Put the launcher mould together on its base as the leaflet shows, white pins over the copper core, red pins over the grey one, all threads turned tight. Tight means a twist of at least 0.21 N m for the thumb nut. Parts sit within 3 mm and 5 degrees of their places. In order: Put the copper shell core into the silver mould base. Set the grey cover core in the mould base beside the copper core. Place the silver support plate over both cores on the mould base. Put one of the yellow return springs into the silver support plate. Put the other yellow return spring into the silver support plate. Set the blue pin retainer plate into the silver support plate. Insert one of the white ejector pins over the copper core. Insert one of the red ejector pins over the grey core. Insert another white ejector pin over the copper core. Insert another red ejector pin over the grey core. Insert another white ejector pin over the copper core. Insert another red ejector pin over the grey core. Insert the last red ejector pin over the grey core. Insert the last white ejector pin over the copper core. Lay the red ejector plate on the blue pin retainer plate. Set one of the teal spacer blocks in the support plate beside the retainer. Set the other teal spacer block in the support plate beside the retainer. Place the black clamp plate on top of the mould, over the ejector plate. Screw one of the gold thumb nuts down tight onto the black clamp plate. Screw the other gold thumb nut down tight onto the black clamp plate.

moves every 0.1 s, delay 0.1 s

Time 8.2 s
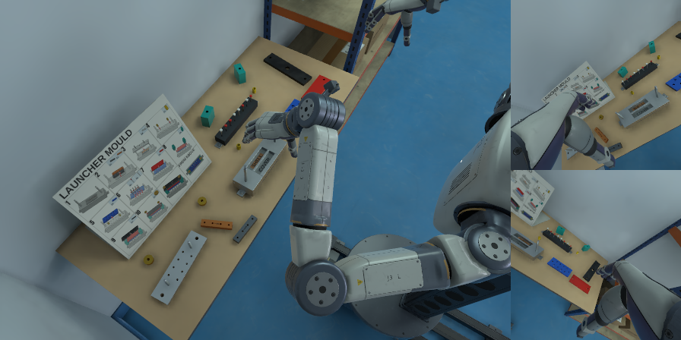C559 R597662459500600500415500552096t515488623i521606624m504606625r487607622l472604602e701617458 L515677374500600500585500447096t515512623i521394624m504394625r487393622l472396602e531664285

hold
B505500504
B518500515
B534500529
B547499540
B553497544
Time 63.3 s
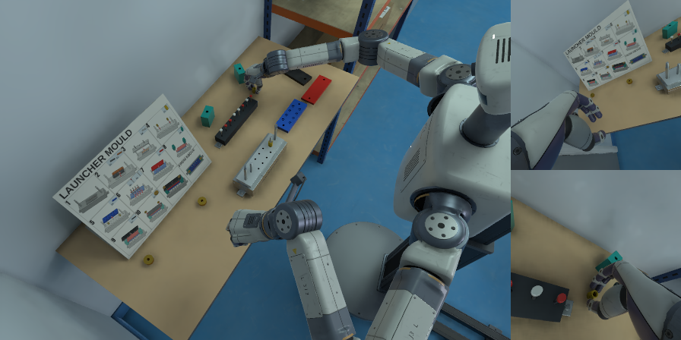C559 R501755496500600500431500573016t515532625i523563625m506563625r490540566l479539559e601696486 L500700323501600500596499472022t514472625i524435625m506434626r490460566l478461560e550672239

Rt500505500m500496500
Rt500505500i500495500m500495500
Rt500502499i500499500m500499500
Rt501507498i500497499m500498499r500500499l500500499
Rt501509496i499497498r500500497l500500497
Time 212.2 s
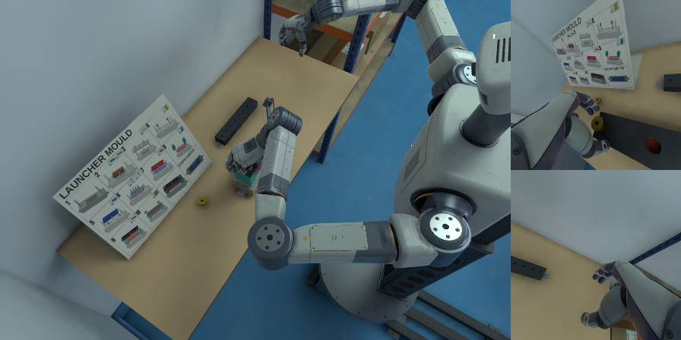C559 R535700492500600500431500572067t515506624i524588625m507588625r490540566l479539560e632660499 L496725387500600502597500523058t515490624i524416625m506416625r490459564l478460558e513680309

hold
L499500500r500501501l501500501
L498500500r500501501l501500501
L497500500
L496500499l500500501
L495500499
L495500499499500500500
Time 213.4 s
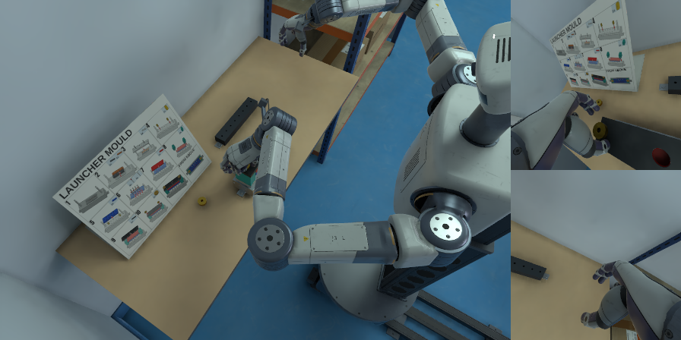C559 R535700492500600500431500572067t515506624i524588625m507588625r490540566l479539560e632660499 L492725386500600500597500523058t515490624i524416625m506416625r490460566l479461559e513680308

L490500484500500500500
L485500485
L480500490
L478500501t500493500
L481500512t502491500
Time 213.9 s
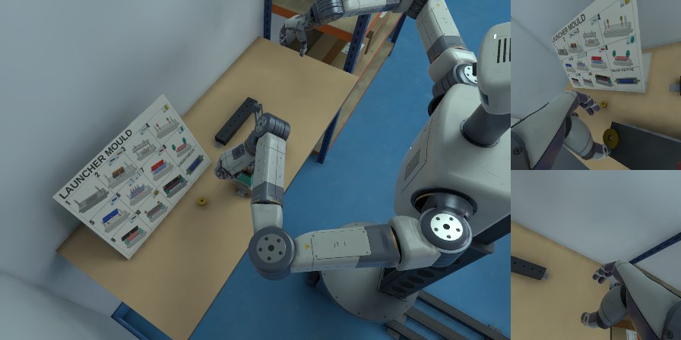C559 R535700491500600500431500572067t515506624i524588625m507588625r490540566l479539560e632660499 L487725381501600500597499522065t513496624i524416625m506416625r490460566l479461559e513680303

L491501521t505491500
L502501523t508495501
L514501518t509501501e500500517
L521501510t507506501e500499510
L522501499t504509501
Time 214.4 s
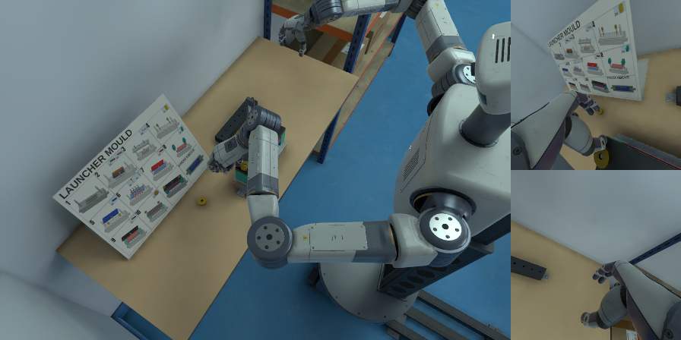C559 R534700492500600500431500572067t515506624i524588625m507588625r490540566l479539560e632660499 L484725389501600500597499523048t518480624i524416625m506416625r490460566l479461559e512679311

L518501488t499511500
L509501481t495510500
L499501478t492508500
L488501482t491503500
L481501489t491497500
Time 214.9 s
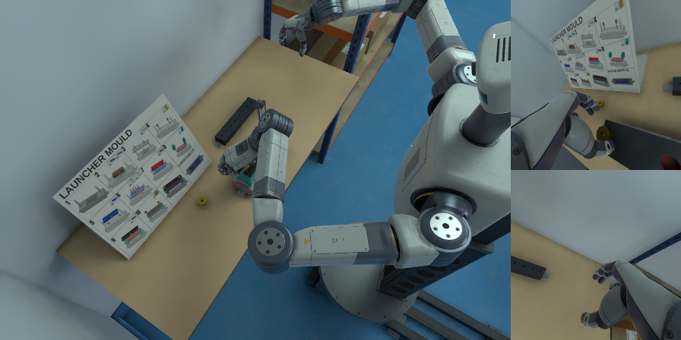C559 R535700492500600500431500572067t515506624i524588625m507588625r490540566l479539560e632660499 L490725383500600500597500523067t520498624i524416625m506416625r490460566l479461559e513680304

L479501501t493492500
L482501512t498489500
L491501520t503488500
L501501522t509491501e499496521
L513501520t513495502e500499518
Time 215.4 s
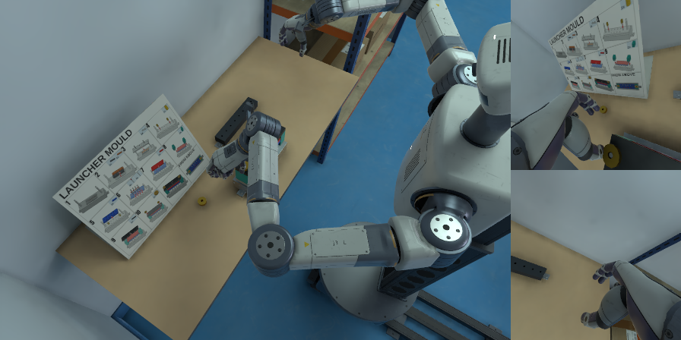C559 R535700491500600500431500572067t515506624i524588625m507588625r490540566l479539560e632660499 L482725385501600500597499522055t502486622i524416625m506416625r490460566l479461559e513679308

L521501513t513504502e500500511
L523502501t511510502
L520502489t505515501
L510502480t499516501
L499502477t495512500
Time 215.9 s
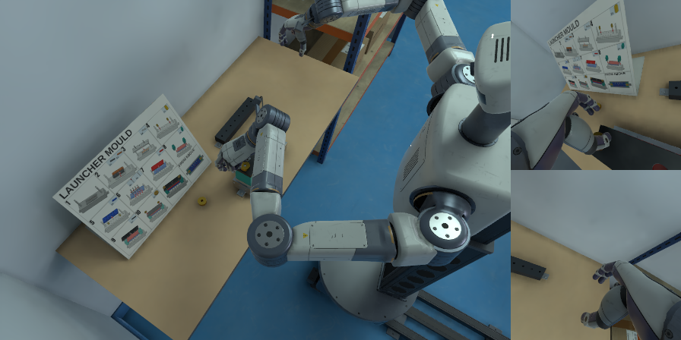C559 R535700492500600500431500572067t515506624i524588625m507588625r490540566l479539560e632660499 L489725388500600500597500523052t525483624i524416625m506416625r490460566l479461559e512679309

L488501482t494506500
L481501490t493499500
L479501501t492492500
L480501509t495488500
L486500511t502486500
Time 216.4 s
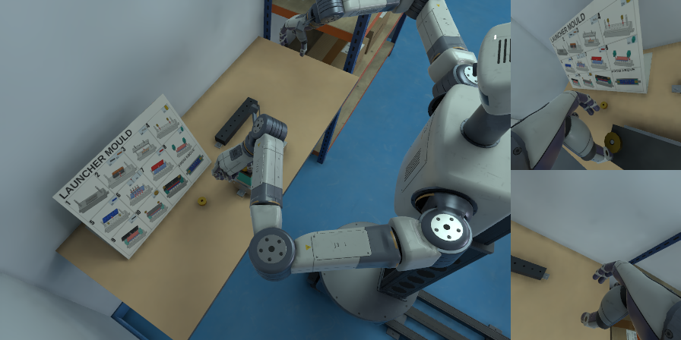C559 R535700491500600500431500572067t515506624i524588625m507588625r490540566l479539560e632660499 L486725381501600500597499522071t511502624i524416625m506416625r490460566l479461559e513680303

Lt508488501
Lt511492501
Lt510497501
Lt508500501
L499501505t505503501
